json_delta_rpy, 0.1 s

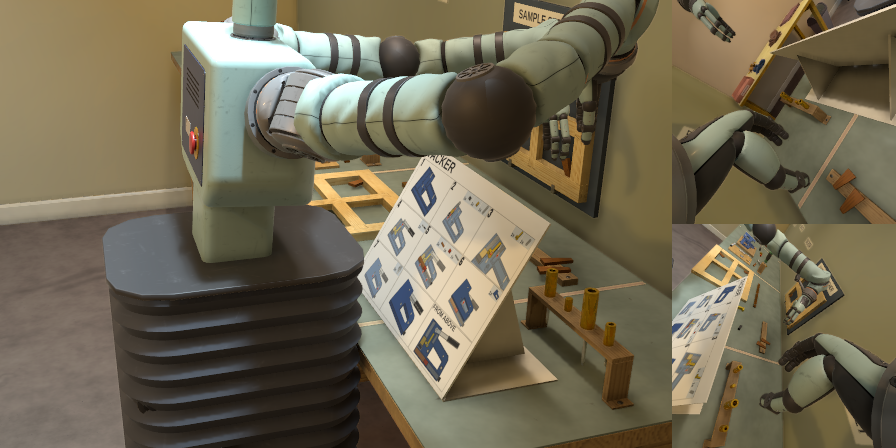R 428 -280 391, 0 0 -100, 50 87 0, 44, tips 13 11 105, 17 67 105, 3 68 105. L 581 43 257, 3 -3 -100, 25 97 -2, 52, tips 13 -7 105, 18 -71 105, 3 -72 105. Base. Camera -216 -1226 693, 27 89 -37, 96 -29 0

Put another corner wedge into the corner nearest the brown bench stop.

{"right": {"position": {"x": 0.7, "y": -0.6, "z": -9.1}}, "left": {"position": {"x": -0.3, "y": -0.3, "z": -9.2}, "grip": 0.65}}
